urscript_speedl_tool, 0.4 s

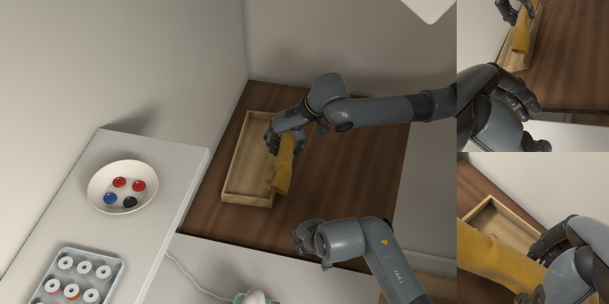R 56 1185 1155, 0 100 0, -97 0 24, 35, tips 17 21 123, 26 73 125, 6 73 125, -15 71 121. L 106 1155 807, 0 100 0, 34 0 -94, 34, tips 17 -21 124, 26 -72 125, 6 -72 124, -15 -72 121. Base. Camera 1275, -5 71 70, 100 8 0

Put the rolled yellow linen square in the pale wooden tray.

speedl(in_tool([-0.086, 0.123, 0.053, 0.02, 0.00, -0.06]), a=5) # right
rq_move(201) # right
set_thumb([0.000, 0.000, 0.000]) # right
set_index([0.000, 0.000, 0.000]) # right
set_middle([0.000, 0.000, 0.000]) # right
set_ring([0.000, 0.000, 0.000]) # right
speedl(in_tool([0.000, 0.000, 0.000, 0.00, 0.00, 0.00]), a=5) # left
rq_move(164) # left
set_thumb([0.000, 0.000, 0.000]) # left
set_index([0.000, 0.000, 0.000]) # left
set_middle([0.000, 0.000, 0.000]) # left
set_ring([0.000, 0.000, 0.000]) # left
set_base([0.000, 0.000, 0.000])
